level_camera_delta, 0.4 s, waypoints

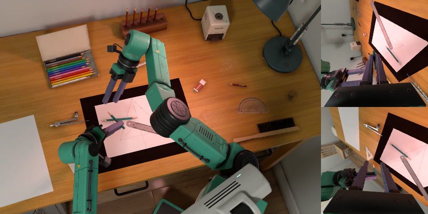R -12 1400 590, -32 77 -55, 74 57 36, 36. L 18 1422 505, 59 55 59, -38 83 -40, 7. Camera 1581, 10 92 37, 99 -11 0

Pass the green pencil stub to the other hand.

R468518493490531492500 L491479410483508509498
